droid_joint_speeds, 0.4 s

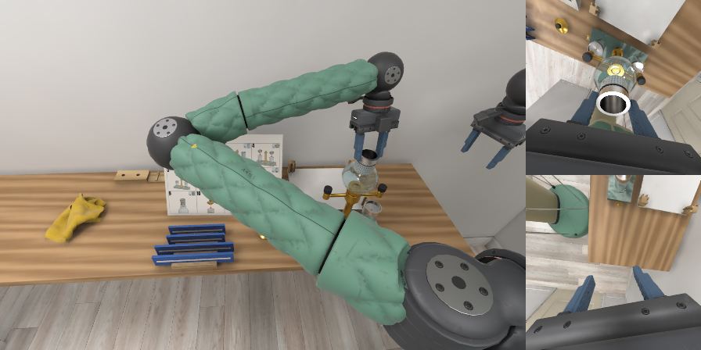R joints 140 35 -128 132 -62 62 138, 538 -93 340, 1 0 -100, 88 48 0, 68. L joints 93 61 -75 133 118 -101 -85, 495 229 358, -25 -8 -97, 32 -95 0, 54. Torso joints 678. Base. Camera -89 486 816, 72 3 -69, 7 -100 2

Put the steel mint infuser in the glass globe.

[0.00, 0.00, 0.00, 0.00, 0.00, 0.00, 0.00, 0.39, -0.02, 0.00, -0.01, 0.01, -0.02, 0.01, 0.00, 0.55, 0.001, 0.000, 0.000, 0.000]
